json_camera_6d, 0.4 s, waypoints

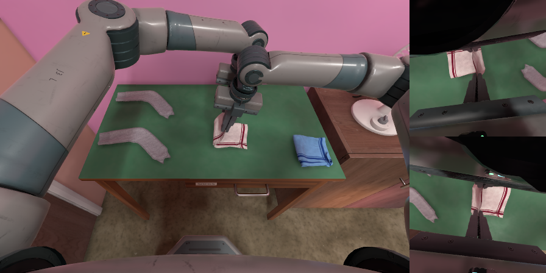R 72 -31 647, -16 51 85, 98 16 8, 3. L 80 -105 696, -17 60 78, -98 -17 -8, 3. Base. Head 0 54. Camera 709, 0 -58 -82
{"right": {"position": [0.072, -0.031, 0.647], "rotation": [0.094, -0.848, 0.522, 0.983, 0.161, 0.085], "gripper": 0.003}, "left": {"position": [0.080, -0.105, 0.696], "rotation": [-0.087, 0.782, -0.617, -0.982, -0.172, -0.079], "gripper": 0.003}, "base": [0.000, 0.000, 0.000], "head": [0.001, 0.949]}

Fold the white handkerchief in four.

{"right": {"position": [0.133, -0.006, 0.673], "rotation": [0.147, -0.837, 0.526, 0.953, 0.264, 0.152], "gripper": 0.001}, "left": {"position": [0.145, -0.079, 0.724], "rotation": [-0.134, 0.778, -0.613, -0.950, -0.277, -0.144], "gripper": 0.000}, "base": [0.000, 0.000, 0.000], "head": [0.001, 0.949]}
